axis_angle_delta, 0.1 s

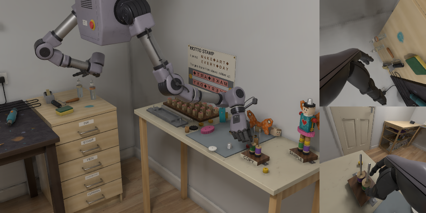R 386 -585 878, 29 -31 -91, -84 -54 -8, 22, tips 15 21 125, 23 72 126, 5 43 70, -11 40 62, -27 38 56. L 23 484 1012, -69 59 -42, -71 -66 24, 96, tips 15 12 123, 26 -105 124, 5 -106 125, -16 -106 122, -40 -102 103. Base. Camera -752 -1592 1643, 51 78 -37, 83 -56 -3

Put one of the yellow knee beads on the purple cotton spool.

right position: -3.6 -1.0 1.5; rotation: 0.14 0.06 0.99 7.1; gripper: 2.2; thumb: 0.0 0.0 0.0; index: -0.1 0.0 0.0; middle: 0.0 0.0 0.4; ring: 0.0 0.0 0.4; little: 0.0 0.0 0.3
left position: 0.0 0.0 0.0
base: 0.0 0.0 0.0
